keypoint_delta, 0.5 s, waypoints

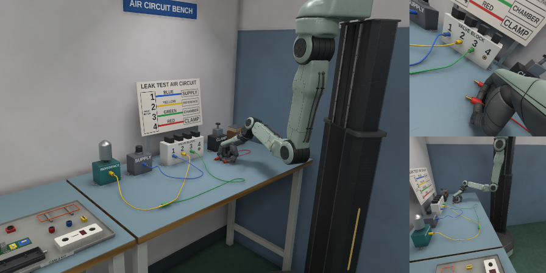R 132 597 1568, -9 99 -11, -75 0 66, 0, tips 22 42 127, 25 68 130, 8 52 83, -13 48 74. Base. Camera 1413, 1 28 96, 100 -3 0

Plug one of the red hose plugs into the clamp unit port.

R501482501t505528483i506474482m500501495r500502495 B500500500
